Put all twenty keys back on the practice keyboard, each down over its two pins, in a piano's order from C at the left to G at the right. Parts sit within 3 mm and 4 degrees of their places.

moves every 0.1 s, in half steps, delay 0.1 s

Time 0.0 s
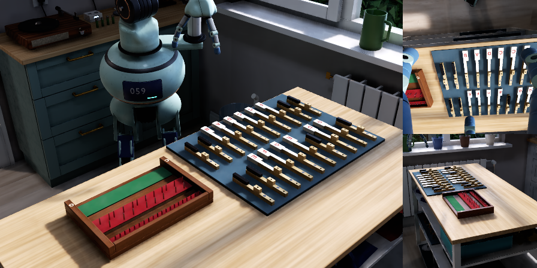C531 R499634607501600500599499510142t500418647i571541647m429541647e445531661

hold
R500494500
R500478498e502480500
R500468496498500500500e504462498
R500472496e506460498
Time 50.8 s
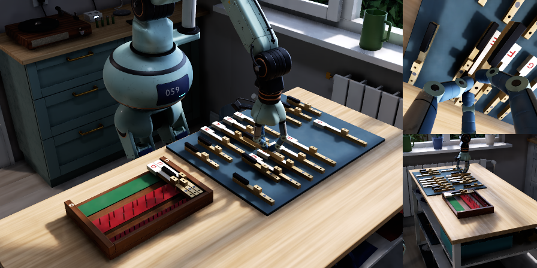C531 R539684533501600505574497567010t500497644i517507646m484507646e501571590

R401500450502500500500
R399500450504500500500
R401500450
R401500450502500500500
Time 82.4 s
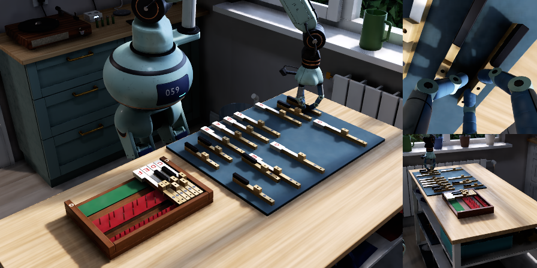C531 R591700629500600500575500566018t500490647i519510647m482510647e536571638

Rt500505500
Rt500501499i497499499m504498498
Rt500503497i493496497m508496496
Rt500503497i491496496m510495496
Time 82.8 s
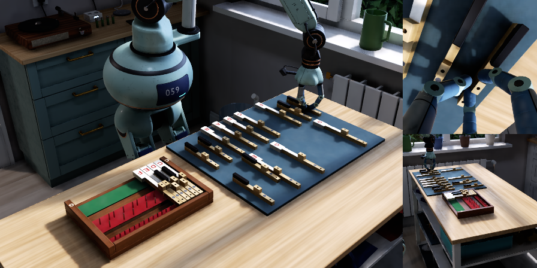C531 R591700629500600500575500566015t500494646i519510646m483509647e536571638

Ri491496497
Rt500502499i492497497
hold
hold
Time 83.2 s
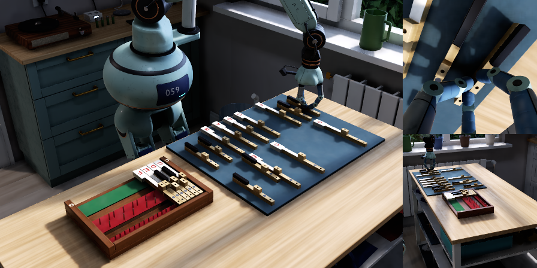C531 R591700629500600500575500566010t500497644i518508646m484506646e536571638

hold
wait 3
R500498500
R500492500
R500478500
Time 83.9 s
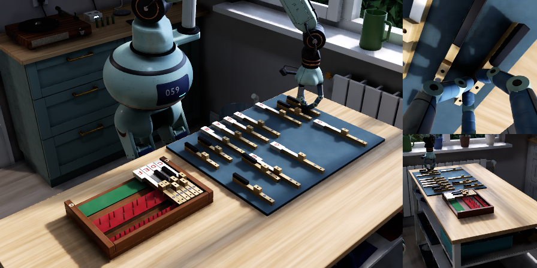C531 R591700629500600500575500566010t500497644i518507646m484506646e536571638

R496458496
R483436483
R469430466
R448446442502500500500
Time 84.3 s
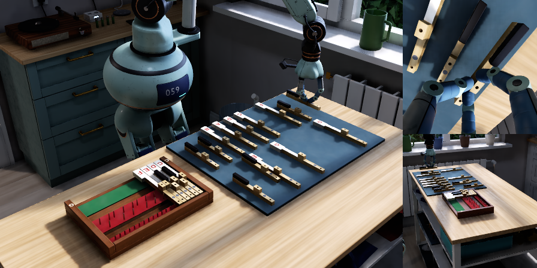C531 R589689626500600500575500566010t500497644i518507646m484506646e530562637

R433470425
R428488418504500500500
R426496418
R428498418
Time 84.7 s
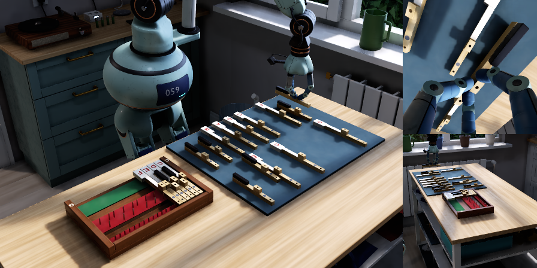C531 R576684612501600502575498566010t500497644i518507646m484506646e522556630

R428500418502500502500
R428500418
R428500418502498500500
R426500418
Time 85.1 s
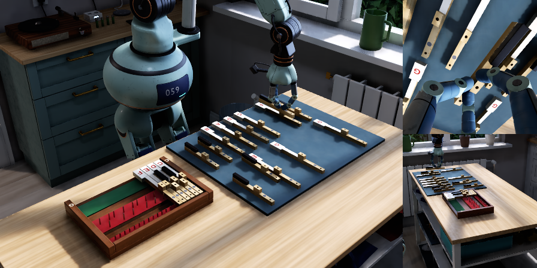C531 R560684594501600503575497566010t500497644i518507646m484506646e514553620

R428500418
R428500418502500500500
R428500418
R426500418
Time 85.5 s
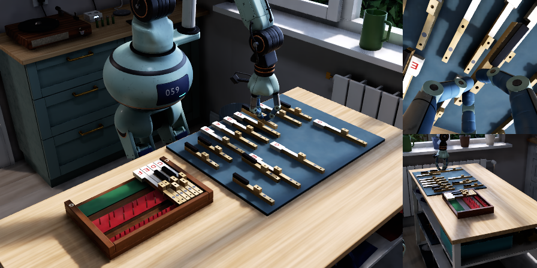C531 R542684574501600505574495567010t500497644i518507646m484506646e503553608

R428500418500500502500
R426500416502500502500i491499497
R426500416
R428500420500500500500
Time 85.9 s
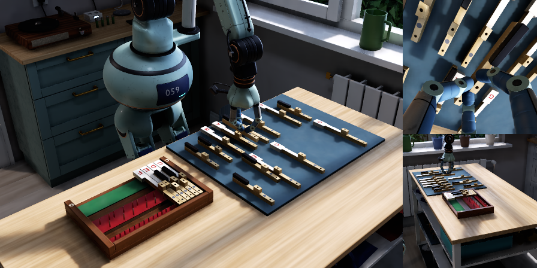C531 R528683558501600506574495567010t500497644i518507646m484506646e497555601

R426500418502500500500i492498497
R426500416
R428500416
R428500418500500500500
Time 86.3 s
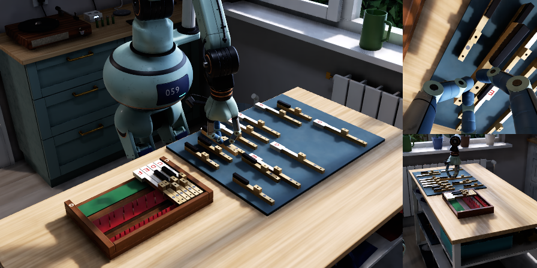C531 R512683540501600508574493567010t500497644i518508646m484506646e488559592

R426502418502500500500
R428502418
R426500416
R428500416502500500500
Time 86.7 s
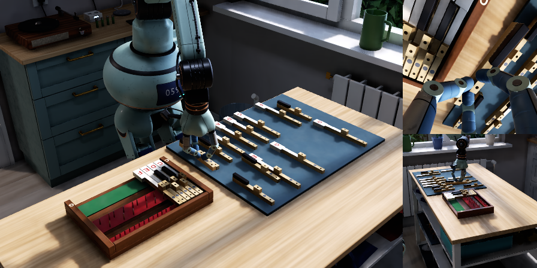C531 R494684520502600510574492567010t500497644i518507646m484506646e477570580

R428502418
R430506420
R437510429500500500500
R456514451
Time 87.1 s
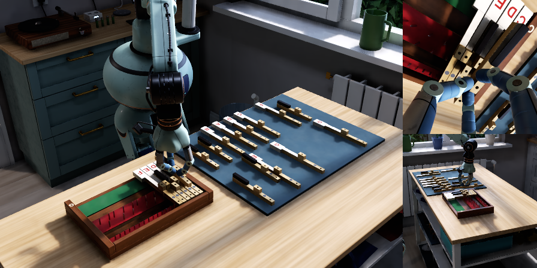C531 R478684503502599511574491567010t500497644i518507646m484506646e468584572

R476514474
R491508489
R498504496
R500502498
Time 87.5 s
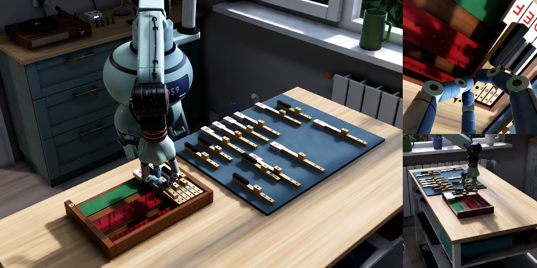C531 R473686498502599511574491567010t500497644i518507646m484506646e466589570

hold
hold
R500504500500498500500
R500510500500496498500
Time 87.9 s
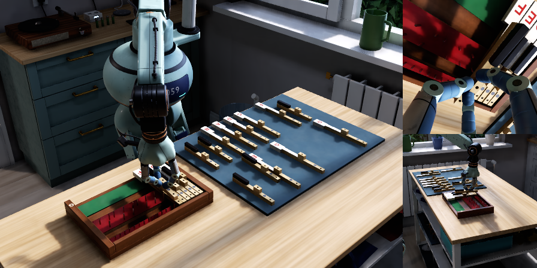C531 R473687497502599511574491567010t500497644i518507646m484506646e466590570

R500514498500496498500
R500516498
R500516500
R500512502
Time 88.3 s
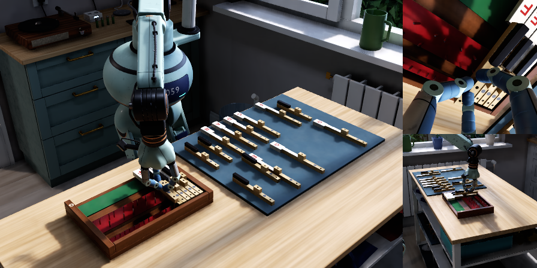C531 R473690497502599511572490569010t500497644i518507646m484506646e466592569

R500508500
R500508500
R500508500
R500508500
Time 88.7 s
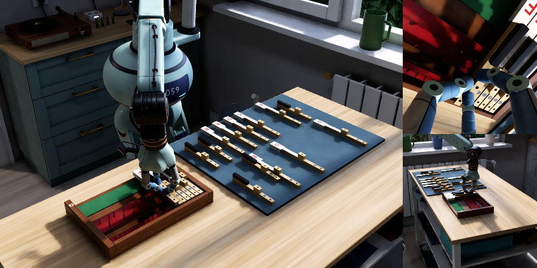C531 R473692497502599511572491569010t500497644i518507646m484506646e466593569

R498510500496498498500i491499497
R498514502494498496500
R498512504494502496500
R500508504494504496500i492498497
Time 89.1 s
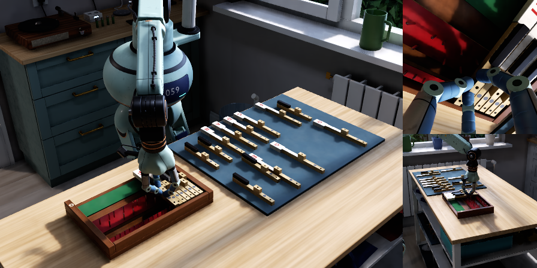C531 R473694497504600509571491570010t500497644i518508646m484506646e466592569

R500504502
hold
hold
hold
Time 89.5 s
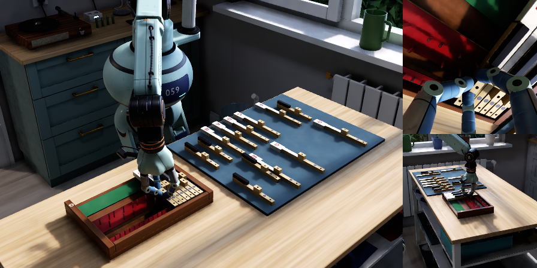C531 R473695498506600507572491568010t500497644i518508646m484506646e465591569

Ri496499499m504499499
Ri499500500m501500500
Rt500498500i502501500m498501500
Rt500495501i504502500m497502500
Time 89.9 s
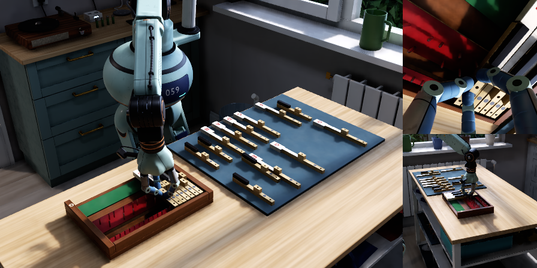C531 R473695498506600507572491568011t500497644i519508647m484506646e465591569

Rt500484502i507505500m493505500
Rt500484502i506506500m493506500
Rt500487502i503504500m498504500
Rt500487503i502505500m502501500
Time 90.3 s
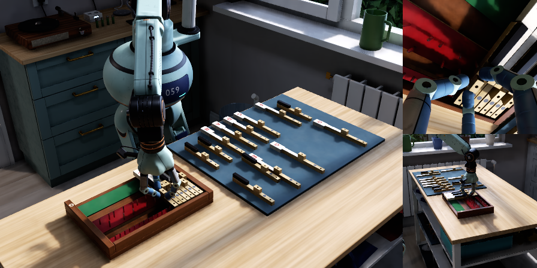C531 R473695498506600507572491569026t500488643i524510646m477511646e465590569

R498502500t500486504i501505501m503500500
R498500498t500485504i502506501
R498490498t500481505i504508501m499501500
R498476498t500480505i504508501
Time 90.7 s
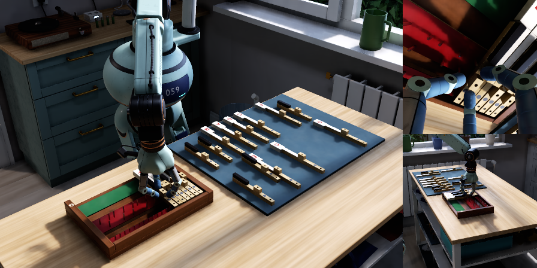C531 R473695498506600507572491569028t500484643i524511646m480511646e465590569

R515464511500500498500t500491502i504507501
R548458530t500504500i501502501
R575464546t500508499i496496500
R586480553500500502500t500507499i494494500
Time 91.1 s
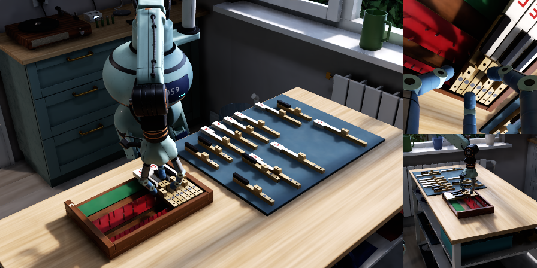C531 R479687502507600506572491569043t500470648i528519647m479512646e470580574

R592492557498500502500
R594498559498500502500
R592498557
R592500557500502502500
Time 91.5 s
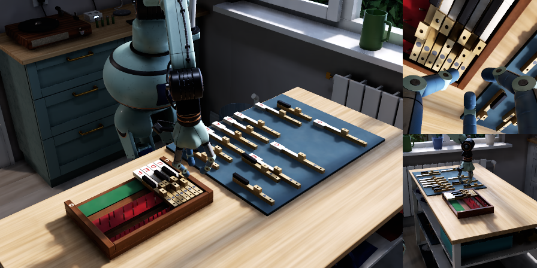C531 R500685514505600504572493569035t500475647i522513647m478512646e481571580

R592500557
R594500557500500500500
R592500557
R592500557500500500500
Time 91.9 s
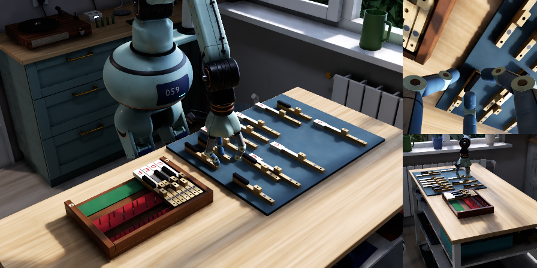C531 R520685527504600504573494568034t500475647i522513647m478512646e492568587

R590500557
R594500557498500502500
R592498557
R592498557
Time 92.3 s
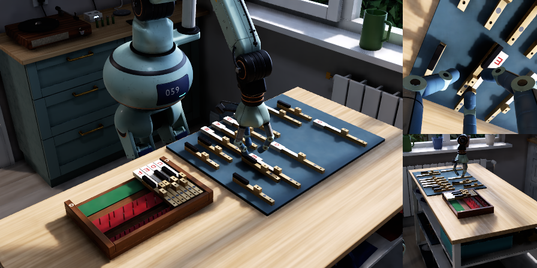C531 R540685539503600503573496568034t500475647i522513647m478512646e503567594

R592500557500502500500
R594502557
R592502557498500500500
R592500557498500500500
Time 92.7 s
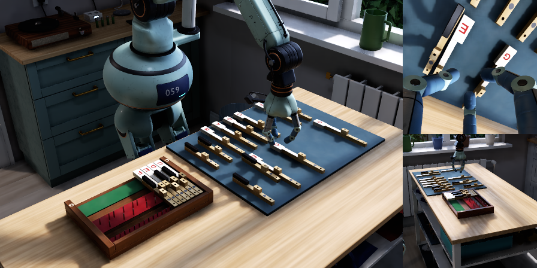C531 R558685550502600503574497567034t500475647i522513647m478512646e511569599

R594500557
R592500557500500502500
R592500557
R594500557498502500500
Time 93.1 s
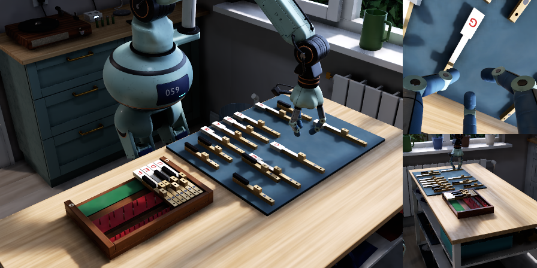C531 R578685562501600502574498568034t500475647i522513647m478512646e521574606

R594502557498502500500
R592506557
R588514555498500500500
R586526553
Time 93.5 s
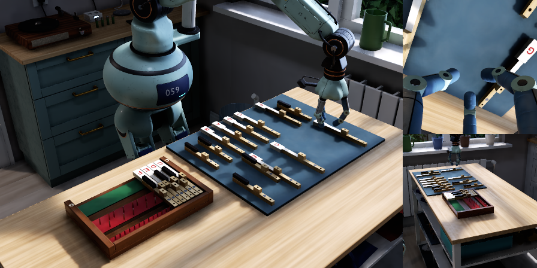C531 R601686576500600500574500567034t500475647i522513647m478512646e534587615

R567534541
R536538523
R514528507
hold
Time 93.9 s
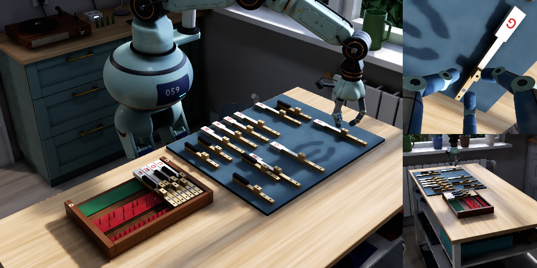C531 R613693584500600500574500567034t500475647i522513647m478512646e540599618

hold
hold
R500500500
R500502500
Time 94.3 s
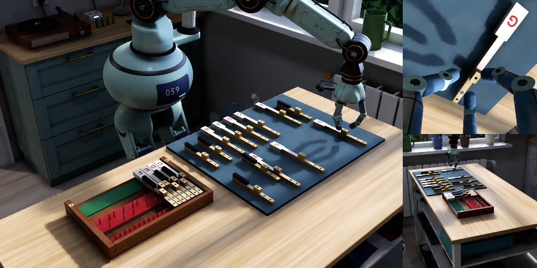C531 R613693584500600500574500567034t500475647i522513647m478512646e540599618

R500506500
R500512498
R498518498500502500500
R498522498t500505500i495497500m504498500
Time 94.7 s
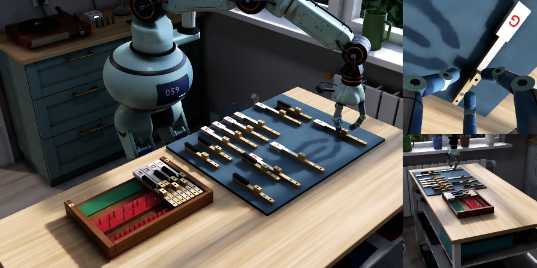C531 R613696584500600500575500566034t500475647i522513647m478512646e540601618

R498524498
R500520500t500505500m504498500
R500510500t500505500i495497500m504498500
R500504500t500505500i499499500m504498500
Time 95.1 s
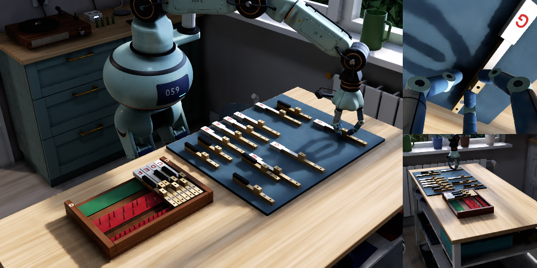C531 R613700583500600500575500566025t500481647i518510647m482510647e540604617

Rt500505500m500501500
Rt500505500m499501500
Rt500505500i499500499
Rt500505500
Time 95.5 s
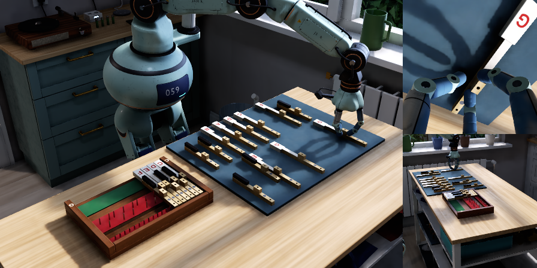C531 R613700583500600500575500566021t500486647i518510647m482510647e540604617

Rt500505500
Rt500505500
Rt500505500
Rt500501499i497499499m503498499
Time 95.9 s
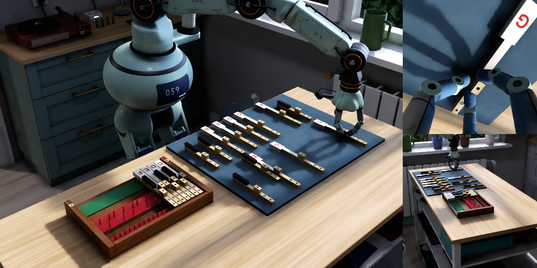C531 R613700583500600500575500566017t500493647i518510647m481511647e540604617

Rt500503497i493496497m507496497
Rt500504497i491495496m509495496
Ri491496496m509496496
Rt500503499
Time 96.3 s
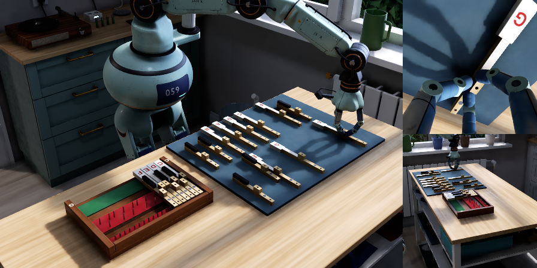C531 R613700583500600500575500566011t500497644i516507646m483508646e540604617

Ri492498497
hold
hold
hold
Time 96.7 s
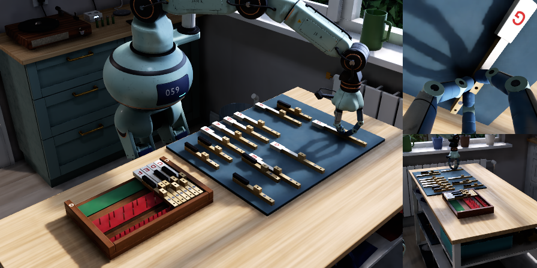C531 R613700583500600500575500566010t500497644i516506646m483508646e540604617

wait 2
R500498500
R500490500
R500474500
R492454495i492499497
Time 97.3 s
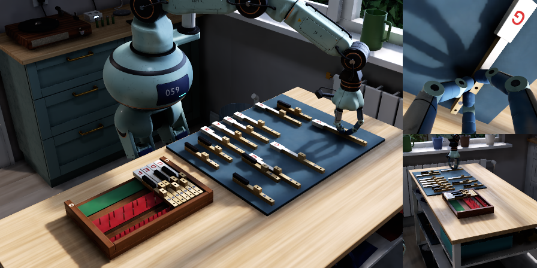C531 R613697583500600500575500566010t500497644i516506646m483508646e540602617

R479432488
R454434474
R431454459502500500500
R414474449504500500500
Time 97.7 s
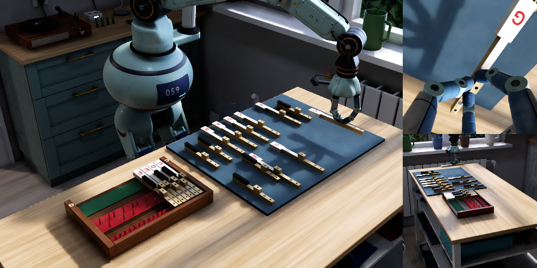C531 R603685578501600500575499566010t500497644i516506646m483508646e534585615

R410488447
R408496447502498502500
R408500447502498502500
R408498447504500500500
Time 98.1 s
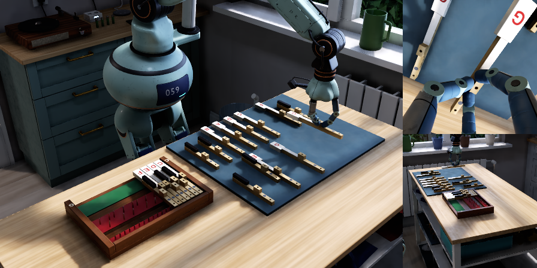C531 R586684568500600502574499567010t500497644i516506646m483508646e526577610

R408498447
R408500447
R410500447502500502500
R410500447
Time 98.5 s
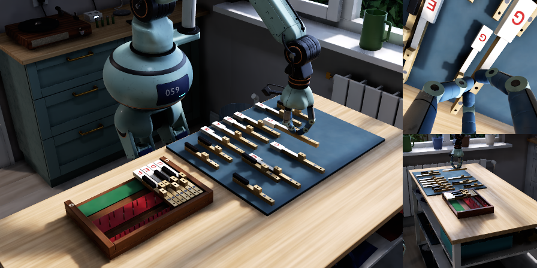C531 R563684555501600504574497567010t500498644i516506646m483508646e514569601

R408500447502498500500
R408500447
R408498447502500500500
R408498447
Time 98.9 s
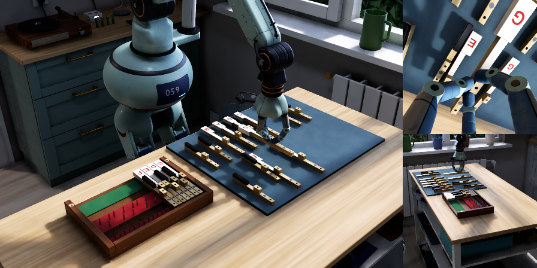C531 R543684543501600505574496567010t500498644i516506646m483508646e503566595

R408500447502500500500
R408500447
R410500447502500502500
R410500447502500502500
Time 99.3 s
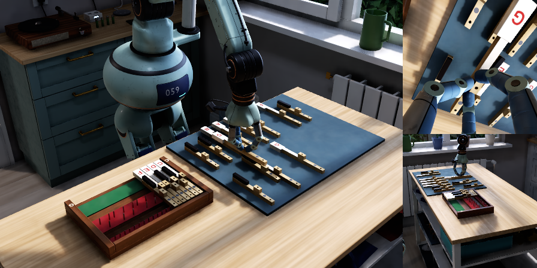C531 R523683532501600507574495567010t500498644i516506646m483508646e493566589

R410500447502498500500
R410500447
R410500447502500500500i491499497
R408502447
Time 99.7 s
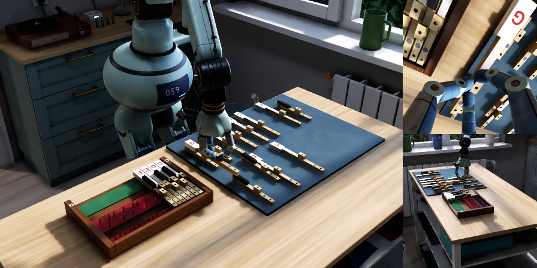C531 R503684520502600509573493568010t500498644i516506646m483508646e483570582

R410500447502500500500
R408500447
R408500447502500500500
R412504449
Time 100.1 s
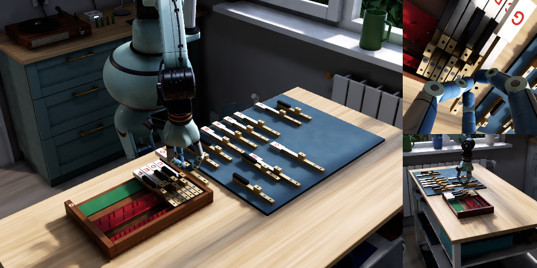C531 R483683509502599510573492568010t500498644i516507646m483508646e472576576

R414508449502500500500
R429510459
R456514475
R479512486
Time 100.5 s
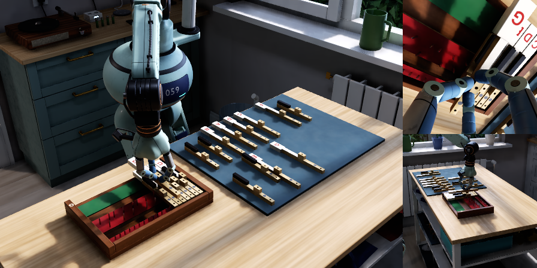C531 R468686500502599512573491567010t500498644i516507646m483508646e464585571

R490508493
hold
hold
hold
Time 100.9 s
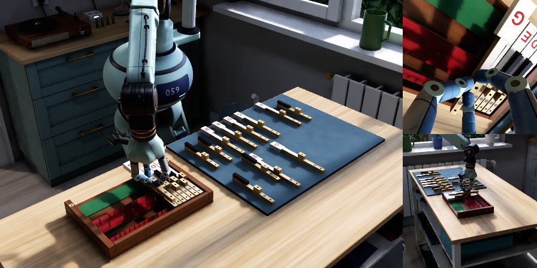C531 R466687500502599511573491567010t500498644i516507646m483508646e463586570

R500504502500506500500
R498510504500512500500
R498514502
R500514500
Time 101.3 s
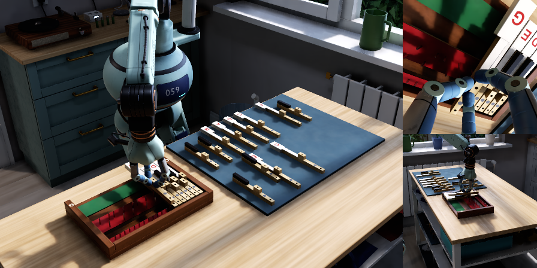C531 R466688500502599511577491564010t500498644i516507646m483508646e463586570

R500512500
R500512500
R500510500
R500510500
